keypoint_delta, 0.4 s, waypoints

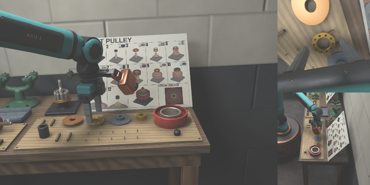R -173 381 800, 0 100 0, 23 0 97, 73. Camera 418, -2 36 93, 100 5 0

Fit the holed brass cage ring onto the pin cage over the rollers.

R502514499
